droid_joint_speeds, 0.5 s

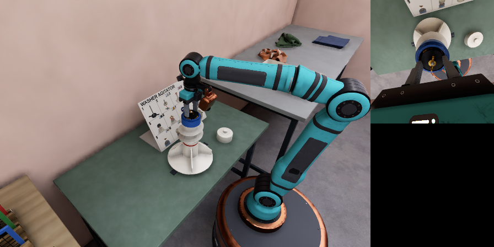R joints -14 -16 107 0 89 -160, 477 105 314, 0 0 -100, -10 -100 0, 50. Base. Camera 28 799 921, 44 -63 -64, -82 -57 0

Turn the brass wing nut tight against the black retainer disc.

[0.00, 0.00, 0.00, 0.00, 0.01, -0.05, 1.00, 0.000, 0.000, 0.000]
